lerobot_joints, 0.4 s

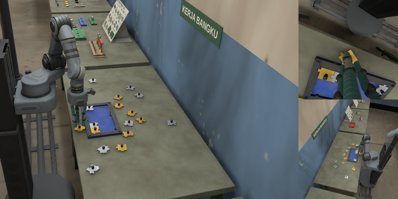R joints -50 119 23 128 -9 34 33, 266 -146 39, 0 0 -100, -94 35 0, 29. Torso joints 759. Base. Camera 218 -1612 1074, 24 82 -52, 97 -24 6
{"j1.pos": -50.2, "j2.pos": 118.6, "j3.pos": 22.8, "j4.pos": 128.1, "j5.pos": -8.9, "j6.pos": 34.2, "j7.pos": 33.3, "grip.pos": 23, "t1.pos": 758.7, "forward.pos": 0.0, "left.pos": 0.0, "turn_left.pos": 0.0}

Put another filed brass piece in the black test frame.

{"j1.pos": -50.7, "j2.pos": 118.8, "j3.pos": 25.8, "j4.pos": 128.8, "j5.pos": -7.1, "j6.pos": 30.1, "j7.pos": 34.1, "grip.pos": 16, "t1.pos": 758.7, "forward.pos": 0.0, "left.pos": 0.0, "turn_left.pos": 0.0}
